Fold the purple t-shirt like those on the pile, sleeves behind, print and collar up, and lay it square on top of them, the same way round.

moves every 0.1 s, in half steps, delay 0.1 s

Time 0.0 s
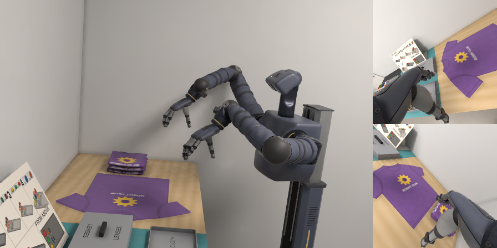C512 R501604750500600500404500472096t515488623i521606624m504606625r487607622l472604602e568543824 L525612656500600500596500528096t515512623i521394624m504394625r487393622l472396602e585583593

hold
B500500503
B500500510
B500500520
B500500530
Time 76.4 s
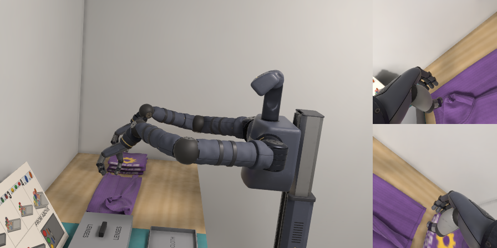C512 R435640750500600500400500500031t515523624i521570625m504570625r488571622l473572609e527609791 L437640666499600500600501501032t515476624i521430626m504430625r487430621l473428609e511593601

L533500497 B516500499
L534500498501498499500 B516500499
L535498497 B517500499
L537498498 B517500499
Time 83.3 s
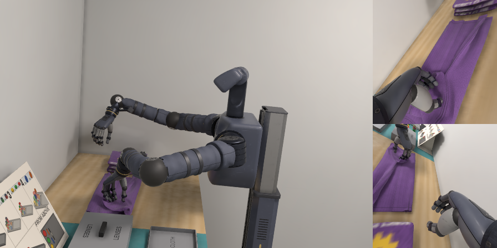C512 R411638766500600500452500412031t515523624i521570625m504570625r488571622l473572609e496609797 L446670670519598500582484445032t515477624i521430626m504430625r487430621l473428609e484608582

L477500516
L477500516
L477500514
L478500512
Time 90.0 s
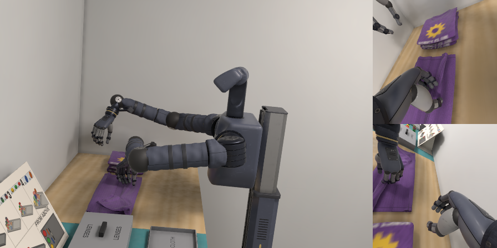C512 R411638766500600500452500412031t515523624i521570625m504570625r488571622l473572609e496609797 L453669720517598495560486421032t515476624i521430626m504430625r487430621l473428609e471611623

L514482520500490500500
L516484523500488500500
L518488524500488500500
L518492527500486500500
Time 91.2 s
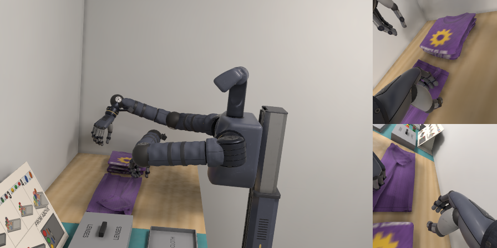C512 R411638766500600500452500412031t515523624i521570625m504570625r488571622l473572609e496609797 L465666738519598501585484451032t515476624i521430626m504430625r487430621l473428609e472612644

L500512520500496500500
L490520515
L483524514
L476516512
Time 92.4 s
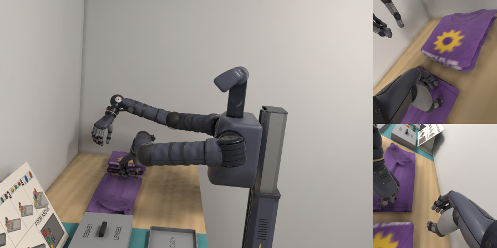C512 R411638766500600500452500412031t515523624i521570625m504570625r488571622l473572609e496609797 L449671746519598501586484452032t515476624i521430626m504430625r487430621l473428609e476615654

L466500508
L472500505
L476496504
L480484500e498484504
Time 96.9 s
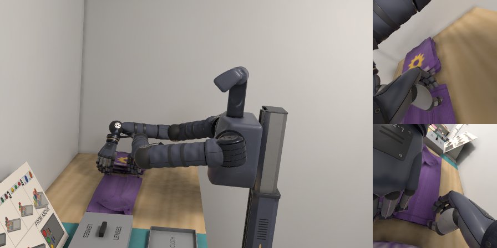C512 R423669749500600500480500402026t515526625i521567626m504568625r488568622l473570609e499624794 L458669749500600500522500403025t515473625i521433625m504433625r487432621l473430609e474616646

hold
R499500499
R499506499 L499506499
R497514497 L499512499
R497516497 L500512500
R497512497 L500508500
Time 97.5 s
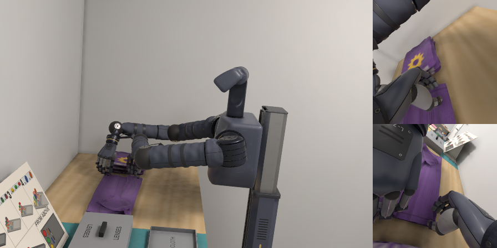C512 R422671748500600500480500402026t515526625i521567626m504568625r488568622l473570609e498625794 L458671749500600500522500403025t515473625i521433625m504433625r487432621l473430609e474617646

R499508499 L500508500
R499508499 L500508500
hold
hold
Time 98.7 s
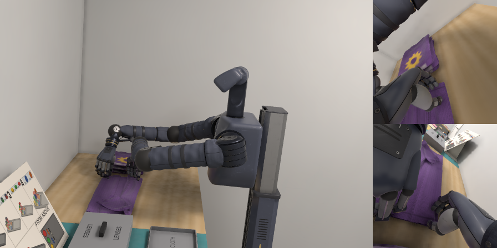C512 R422674748500600500480500402026t515526625i521567626m504568625r488568622l473570609e498626793 L457673749500600500522500403025t515473625i521433625m504433625r487432621l473430609e474618647

Rt500500499
Rm500500501
Ri500501500 L500502500m500499500
hold
Rt500503500i500496500m500496500r500496500l500496500 Lt500495500i500503500m500504500r500504500l500504500
R500504500i500495500m500495500r500495500l500495500 Lt500494500i500504500r500505500l500505500
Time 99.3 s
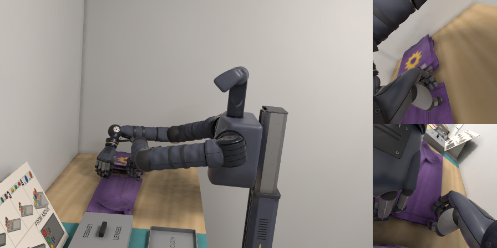C512 R422674748500600500480500402026t515526624i521567625m504567625r488568622l473570609e498626793 L458673749500600500522500403025t515473625i521433625m504433625r487432621l473430609e474618647

Ri500495500m500495500r500495500 L500502500i500504500m500504500l500505500
R500504500t500503501i500494500m500495500r500495500l500495500 L500504500t500495500i500504500m500505500r500505500l500505500
R500506500i500494500m500494500r500495500l500495500 Lt500495500i500504500m500505500r500505500l500505500
Rt500504501i500494500m500494500r500495500 Lt500495500i500504500r500505500l500505500
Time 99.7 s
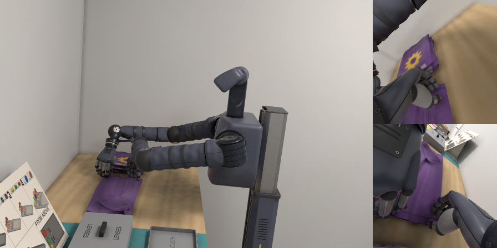C512 R422674748500600500480500402018t515528624i521562626m504562626r488562622l472565609e498627793 L458674749500600500522500403015t515468625i521437625m504437625r487437621l472436609e475619647

Rt500506500i500493500m500494500r500495500l500495500 Lt500494499i500504500m500505500r500505500l500505500
Rt500507499i500493499m500494499r500495500l500495500 L499504499t500494499i500505500m500505500r500505500l500505500
Rt500508499i500492499m500494499r500495500l500495500 Lt500495500i500505500m500505500r500505500l500505500
Rt500508499i500492498m500494499r500494500l500495500 Lt500496500i500505500m500505500r500505500l500505500
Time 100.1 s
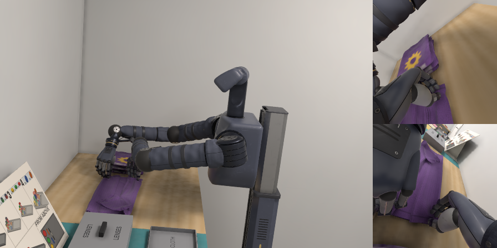C512 R422674748500600500480500402009t515532625i521556626m504555626r488556622l472559609e498627793 L458674749500600500522500403004t515462624i521442625m504443625r487444622l472442609e475619647

Rm500495500r500494500l500495500 Lt500496500i500506500m500505500r500505500l500505500
Rt500502499i500494498m500495500r500494500l500495500 L499504499t500493499i500507499m500505500r500505500l500505500
Rt501510497m500499499l500495500 Li500508498m500506499r500505500l501504500
Rt502522492i499490496m501496497 Lt500497499i500507498m500506499
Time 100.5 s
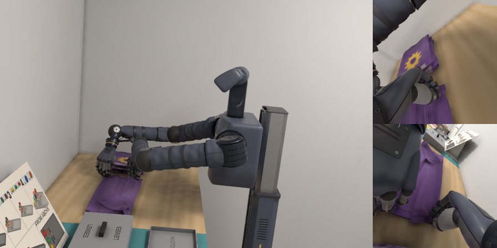C512 R422674748500600500480500402001t515534625i521550625m504549626r487549622l472553609e498627793 L458674749500600500522500403000t515461625i521446627m504447626r487450622l472448609e475619647

Rt504533486i498485493m501494496 Lt501489496m500503498
Rt504533484i498483492m501493496l501499500 Lt502476491i498513495m501506497l500501500
Lt504465483i497518492m501508495
Lt504463482i497520491m501509495
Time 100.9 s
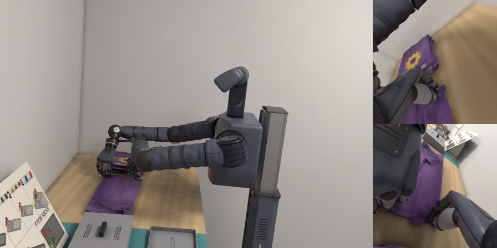C512 R422674748500600500480500402000t514539624i521550625m504549625r488547622l472549609e498627793 L458674749500600500522500403000t515461625i522448626m504449625r487453622l473451609e475619647

R499506501
Rt505531485i499481491m500492496 Li497516492
Lm501510496
R499508501 L499504501
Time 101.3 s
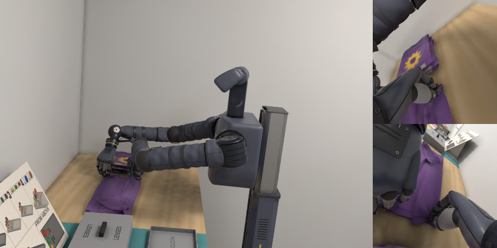C512 R422674748500600500480500402000t514540624i520550625m504549624r488547622l473549609e498627793 L458674749500600500522500403000t515456624i522451625m504448625r487453622l472451609e475619647

hold
R500506500
L499506499
hold
R500508500 L497504500
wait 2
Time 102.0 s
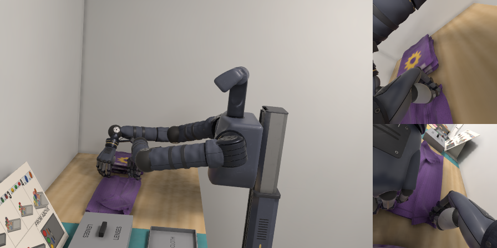C512 R422674748500600500480500402000t514541624i521550625m503548624r488547622l473549609e498627793 L458674749500600500522500403000t514456624i521450625m503449625r487453622l472451609e475619647

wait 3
R499502501 L499500499
R500498500 L499496499
R500488500 L499486499
R499476499500498500500 L500476494
R499468496 L502470493
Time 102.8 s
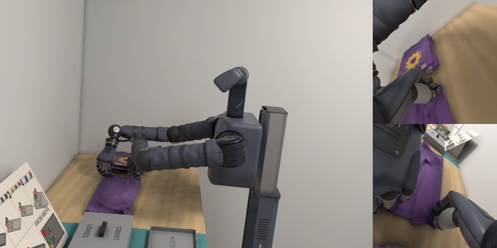C512 R422673748500600500480500402000t514541623i521550626m503549624r488547622l473549609e498626793 L458673748500600500522499403000t514456624i521450625m503448626r487453622l472451609e474618646

R502468493 L500468492
R500468492 L500468492
R499468490 L500468489501498499500
R500468486 L502470487
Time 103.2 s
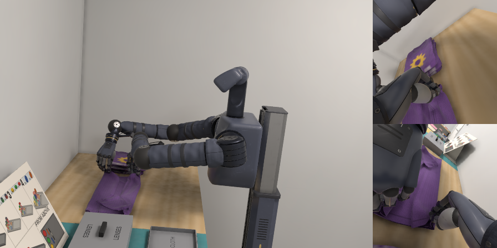C512 R421666746500600500481500402000t514542623i521550626m503549624r488547622l473549609e497623793 L458665747500600500522500403000t514455624i521450626m503448626r487453622l472451609e473614643

R503470483 L500472483
R502472482503500500500 L500472483501502501500
R500476483 L500474483
R500484486 L502482487501500499500m502511494
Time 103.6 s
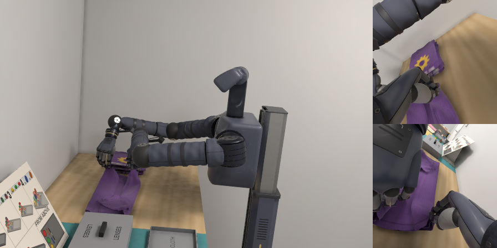C512 R422660743500600501481501402000t514542623i521550626m503549624r488547622l473549609e496622793 L458660744500600501523501403000t514455624i521450626m503448626r487453622l472451609e472612640

R500490492 L500490492
L500496497500500500500
Li498519491
hold
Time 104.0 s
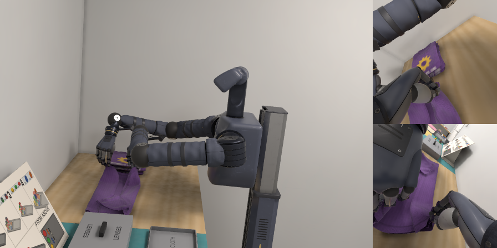C512 R422658741500600501481501402000t514542623i521550626m503549624r488547622l473549609e495621792 L458657742500600502523501403000t514455624i521449626m504447626r487453622l472451609e471611638

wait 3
R500496497 L500498497
R500494494 L502494496
R500488492 L502488493
R500482489 L502484490
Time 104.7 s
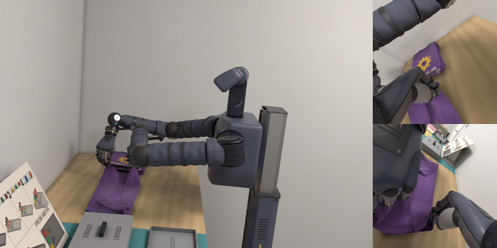C512 R422657741500600501481501402000t514542623i521550626m503549624r488547622l473549609e495621792 L458656741500600501523501403000t515454624i522450626m504447626r487453622l472451609e471611637

R500476483503500500500 L502478484503500500500
R501472477 L502472479e495482474
R499468473 L502468473
R499464470501502501500 L504466469
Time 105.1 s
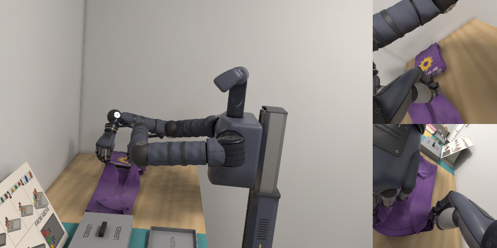C512 R422652738500600503481503402000t514542623i521550626m503549624r488547622l473549609e493619791 L458652738500600503523503403000t515454624i522450626m504447626r487453622l472451609e470609634

R501462466503502500500e486480488 L504464466503500500500
R502462462e483478485 L502464462
R501466458503500500500e482482481 L502466459503500500500
R500468456e481480480 L502468459
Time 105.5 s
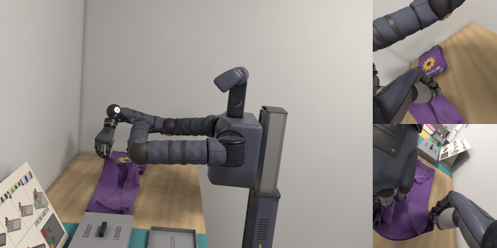C512 R421645731500600504480504402000t514542623i521550626m503549624r488547622l473549609e490615788 L459645731500600504523504403000t514454624i522450626m504447626r487453622l472451609e470605626

R500470456503500500500e481482477 L502472456503500500500
R500472456503500500500 L503474453503500500500
R501474452504500502500 L503476451504500499500
R501476449506500500500 L503476451504502499500
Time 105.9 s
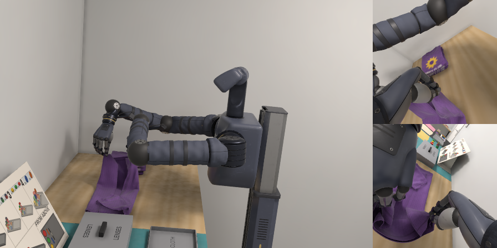C512 R421637720500600507480506402000t514542623i521550626m503549624r488547622l473549609e485611781 L459638721499600507523507403000t514454624i522450626m504447626r487453622l472451609e471603613

R501476446 L501476449504502499500
R501478446506500500500 L503478448503500500500
R500480448 L501480446506500500500
R501484446504500502500 L503484445506500500500
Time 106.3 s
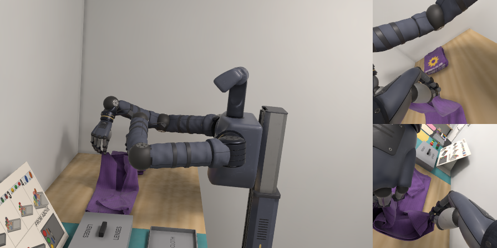C512 R421633709500599511480511402000t514542623i521550626m503549624r488547622l473549609e480607773 L459633710499599510523510403000t514454624i522450626m504447626r487453622l472451609e474603602

R500488445506500500500 L503488445504500499500
R501492446506500500500 L503494448504500499500e524502447
R501498446504500502500 L501498446506500500500e527502450
R501504446504500502500 L501504446
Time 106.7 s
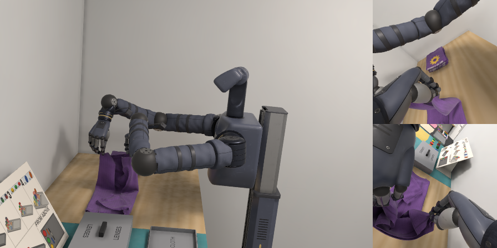C512 R421630697500599514480514403000t514542623i521550626m503549624r488547622l473549609e476605764 L460631698500599514523514404000t514454624i522450626m504447626r487453622l472451609e479604590

R503510445506500500500 L501510446503500500500
R503512445 L501514446504500499500
R501516446504502502500 L501516446506500500500
R503518448504500502500 L501518446506500500500
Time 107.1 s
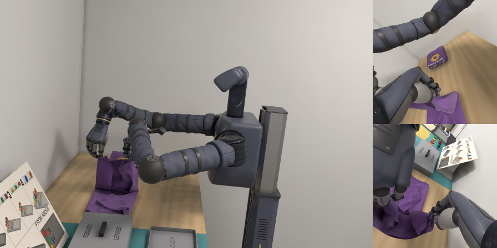C512 R421632687500598517480517403000t514542623i521551626m503549624r488547622l473549609e475604757 L460632688500599517523517404000t514454624i522450626m504447626r487453622l472451609e485607581

R503520451506500500500 L501520449
R503522451 L501522452504500499500
R503524453504500502500e497498462 L501526455506502500500
R502528456504500502500e497498462 L500528456
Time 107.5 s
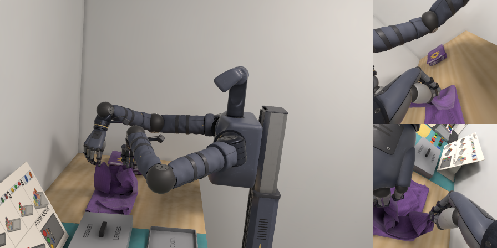C512 R422637675500598521480521404000t514542623i521551626m503549624r488547622l473549609e473604745 L460637676500598521523521405000t514454624i522450626m504447626r487453622l472451609e495611570

R501530460504500502500 L500530459503500500500
R501532463503500500500 L501532463504498499500
R502530470503500500500 L501532469504500499500
R502526476503500500500 L501528475e524502482
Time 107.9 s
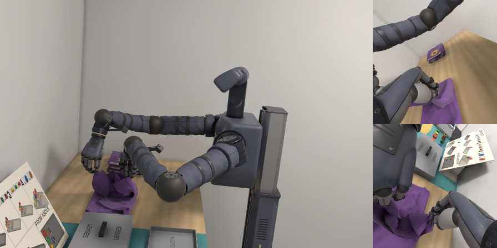C512 R422643667500597524480523405000t514542623i521551626m503549624r488547622l473549609e473605739 L460643668500597524523523406000t514454624i522450626m504447626r487453622l472451609e501614565

R502522482 L499522482501500501500
R502518484e500498489 L500516486
R502512490501500501500e499492493 L500512492
R500506494e499490496 L500508494501500499500
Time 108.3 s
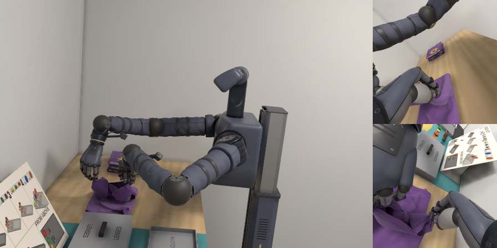C512 R422648663500597525480525405000t514542623i521551626m503549624r488547622l473549609e473606735 L460648664499597525523525406000t514454624i522450626m504447626r487453622l472451609e506614562

hold
hold
hold
hold
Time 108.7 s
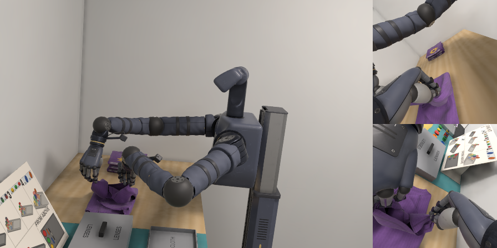C512 R422649662499597526480525405000t514542623i521551626m503549624r488547622l473549609e473605734 L460649663500597526523525406000t514454624i522450626m504447626r487453622l472451609e507615561

R500500500
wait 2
R501502499 L501502499
R502504496e497492494 L500504497
R500508489501500499500e502486490 L500508494501500501500
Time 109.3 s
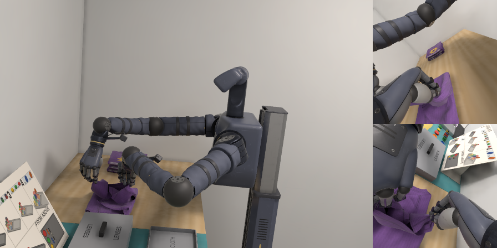C512 R422649662499597526480525405000t514542623i521551626m503549624r488547622l473549609e473605734 L460650663500597526523525406000t514454624i522450626m504447626r487453622l472451609e507615561

R499510484e502488484 L500512489
R502516482e499492479 L500516486
R502520479501500501500e501492477 L500518486503500500500
R502522479503500500500 L500520486
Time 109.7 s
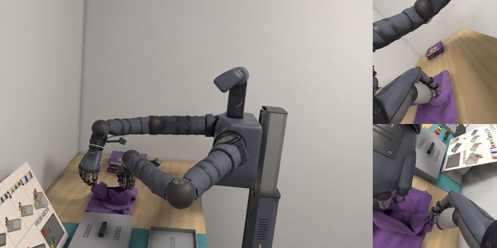C512 R422653658500596527480527406000t514542623i521551626m503549624r488547622l473549609e473602730 L460653660499596527523527406000t514454624i522450626m504447626r487453622l472451609e509616560

R501522477 L502522484503500500500
R501524477501500501500 L502524484
R500524480501500501500 L500524486
R502524482503500500500 L500524486501500501500
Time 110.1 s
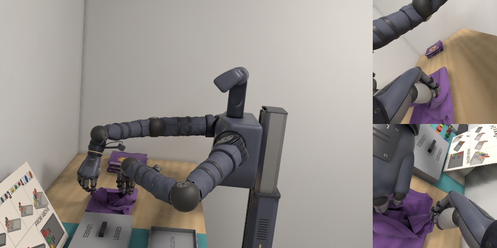C512 R422657654500596528480528406000t514543623i521551626m503549624r488547622l473549609e474603725 L460657657499596529523528407000t514454624i522450626m504447626r487453622l472451609e512617559

R502524482 L500524486
R500524480501500501500 L500524486503500500500
R500524483501500501500 L500524486
R500522486 L500522489
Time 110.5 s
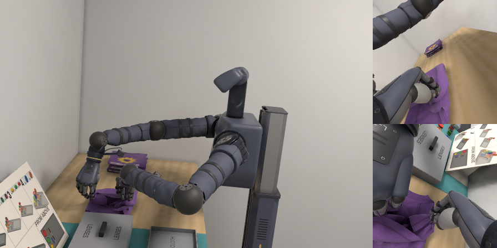C512 R422663650500595530480529406000t514543623i521551626m503549624r488547622l473549609e476606719 L460663654499595530522530407000t514454624i522450626m504447626r487453622l472451609e515619558

R500518489 L500518492
R502512493 L500512494
R500508497501500501500 L502508496501500501500
hold
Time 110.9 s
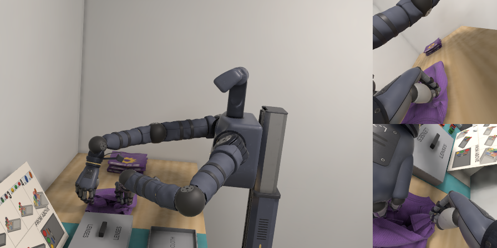C512 R423666648500595530480530407000t514543623i521551626m503549624r488547622l473549609e477608715 L460666652499595530522530407000t514454624i522450626m504447626r487453622l472451609e516620557

R500500497
hold
hold
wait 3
R500500500499500499500t505527486i498481491 L499500499499500499500t504471485i497517492r500499500l500499500
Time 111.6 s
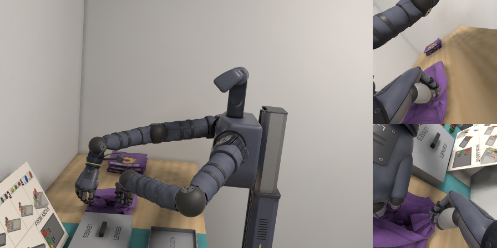C512 R423666647499595531480530407000t514543623i521551626m503549624r488547622l473549609e478608714 L460666652499595531522530407000t514454624i522450626m504447626r487453622l472451609e517620557

R500500500496500498500t503516493i499491496m502500499r499507500l499506501 L499500496t503484492i498508496m500504497r500493501l499495501
R501500499494500500500t501495499i500510500m501511500r500513500l498513501 L500500494496500498500t501506499i499492500m500491499r500487501l498485501
Rt501482501i500517500m500520501r500521500l499519500 L500500494t501518501i501481501m500487499r499480500l499477500
R500500497496500498500t501479502i499517500m501519501r500514500 L502500496496500498500t501521502i501483500m501488499r500484499l501483499
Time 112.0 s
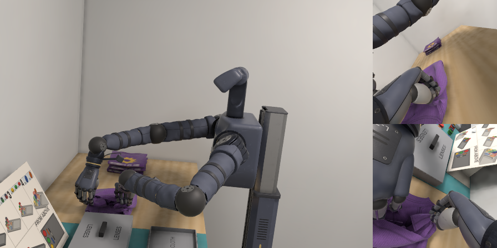C512 R423666647500596528480527406000t515542622i522555626m504555624r487556622l471557610e477608715 L460666651499596529523528407000t514456623i521446625m504443625r487444622l471442610e516620557

R500500497496500498500t500483502i499513500r501508499 L500502494t500520501i500487500m500488500
R500500497494500500500t500494501i500505500m501504500r500505500l501507500 L500502494497500500500t500509500m500494500r501495500l501497499
Rt500499500 L499500496497500500500
R499500501497500500500l501503500 L500498497497500500500
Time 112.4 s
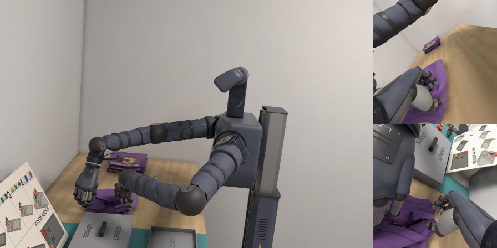C512 R422666646500597525480524405032t515523625i521570626m504570625r487569622l472572610e477609717 L460667650500596527523526406032t515477624i522430626m504430625r488430622l472428609e516619557

R500500500
L500500500
hold
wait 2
R501494499 L501494499
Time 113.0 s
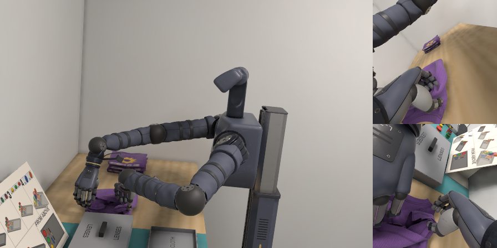C512 R422667646500597524480524405031t515523624i521570626m504570625r487570622l472572610e477609717 L460667650500597526523525406032t515477624i522430626m504430625r488430622l472428609e516619557

R500488497497500500500 L502486496497500500500
R502476496494500500500 L502476493496500501500
R501466499493500501500 L500466494494500500500
R501456501490500501500e489480529 L501456499492500500500e492478500
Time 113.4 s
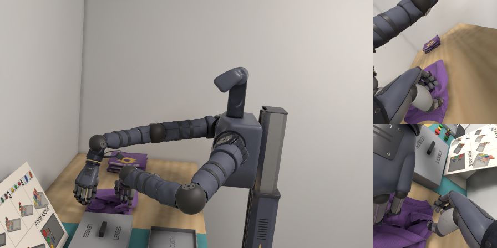C512 R423663645500598522480521404031t515523624i521570626m504570625r487570622l472572610e477608718 L460663648500597524523524406032t515477624i522430626m504430625r488430622l472428609e517618556

R500450508487500501500e488478539 L500450506489500500500e483474502
R499446523486500500500e486474558 L498448518487500501500e470478512
R499448540484500498500e486476572 L495448532486500500500e457482519
R497456552484500498500e488484578 L495456541486500500500
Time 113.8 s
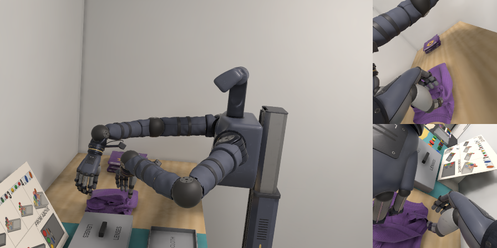C512 R423652648499599512480512403031t515523624i521570626m504570625r487570622l472572610e474604726 L459652650499599516523516404032t515477624i522430626m504430625r488430622l472428609e513613557

R497466555487500498500 L495466547486502500500
R499478554492500500500 L495478547489502500500
R500488555493500498500 L493486545492500500500
R499492557 L493490545492502500500
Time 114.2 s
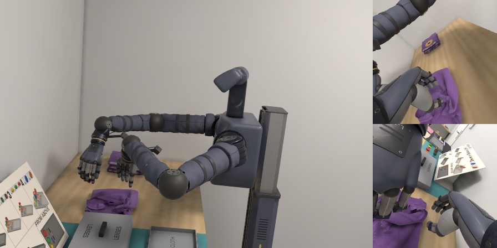C512 R422646661499600503480503402031t515523624i521570626m504570625r487570622l472572610e473602746 L458646661500600506522506403032t515477624i522430626m504430625r488430622l472428609e499610566

R499492559496500498500 L493492548492502500500
R499494559 L492494549494502500500
R497496561497498500500 L493494548496502501500
R499498554 L495496544497504500500
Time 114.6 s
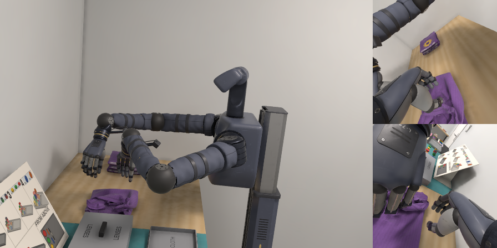C512 R422644672500600501480501402031t515523624i521570626m504570625r487570622l472572610e474604755 L457645670500600501521501402032t515477624i522430626m504430625r488430622l472428609e492610572

R500498544 L495498535
R501498530 L497500523
R500500517 L498500513
R500500508
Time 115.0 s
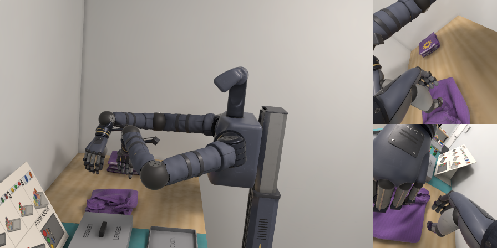C512 R422644681500600500481500402031t515523624i521570626m504570625r487570622l472572610e476605763 L456644677500600500519500402032t515477624i522430626m504430625r488430622l472428609e486610580

hold
L500500500
hold
Lt500495500i499505500m500503500r500505500l500505500
R500500503 Li499506500m500504500r500506500
R500498506500502500500 Lt500495500i500506500m500504500l500505500
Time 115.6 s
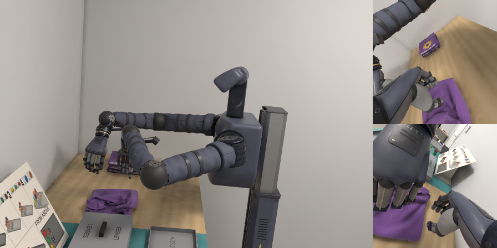C512 R422644681500600501481501402031t515523624i521570626m504570625r487570622l472572610e476605764 L456644677500600500519500402028t515475624i521432626m504431625r488432622l472430609e486610580

R500498514 L499500501t500495500i500504499m500504500r500504500l501504500
R501496521499504499500 L497500500m500504500
R501496530499506499500 L497500500499502499500t500497499i500503499m500501500
R501494535500508500500 L494500500t500492498i500506499m500501500
